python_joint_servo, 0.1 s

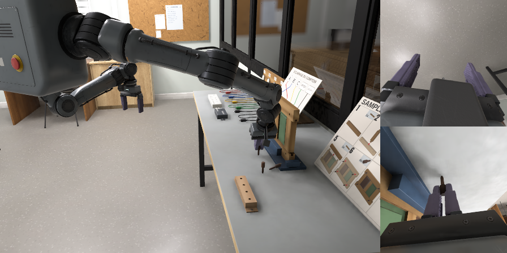R joints 49 68 -73 61 -44 16 49, 521 -568 44, 39 25 -88, -55 84 0, 12. L joints 23 -9 -9 87 -14 -111 25, 533 102 112, 0 0 -100, 0 -100 0, 94. Torso joints 495. Base. Camera -568 -884 578, 80 47 -37, 50 -87 -4
right.servo_j([0.863, 1.183, -1.271, 1.057, -0.768, 0.286, 0.861])
right.gripper.move(0.012)
left.servo_j([0.394, -0.165, -0.162, 1.518, -0.243, -1.944, 0.440])
left.gripper.move(0.094)
torso.move(0.495)
base.move(0.000, 0.000, 0.000)

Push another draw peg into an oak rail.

right.servo_j([0.870, 1.196, -1.266, 1.074, -0.777, 0.281, 0.860])
right.gripper.move(0.000)
